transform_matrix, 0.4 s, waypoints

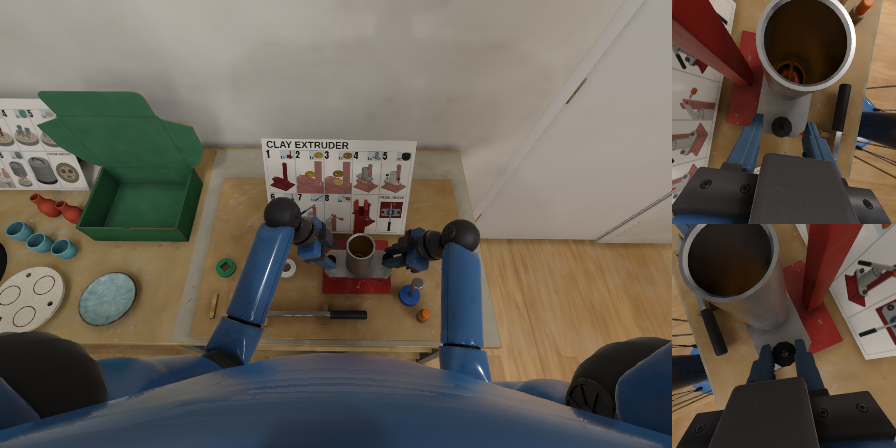R 429 -138 145, 14 53 -84, 97 -26 0, 28. L 429 19 160, 0 -42 -91, -100 0 0, 50. Base. Camera 96 0 940, 48 0 -88, 1 -100 0
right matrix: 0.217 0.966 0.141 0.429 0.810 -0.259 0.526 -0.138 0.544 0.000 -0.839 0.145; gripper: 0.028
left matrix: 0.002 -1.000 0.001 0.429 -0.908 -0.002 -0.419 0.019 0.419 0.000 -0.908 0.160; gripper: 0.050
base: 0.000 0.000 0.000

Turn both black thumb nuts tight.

right matrix: 0.226 0.964 0.140 0.429 0.807 -0.266 0.527 -0.136 0.545 -0.006 -0.838 0.129; gripper: 0.000
left matrix: 0.003 -1.000 0.003 0.429 -0.908 -0.003 -0.419 0.020 0.419 -0.001 -0.908 0.160
base: -0.001 0.001 -0.001
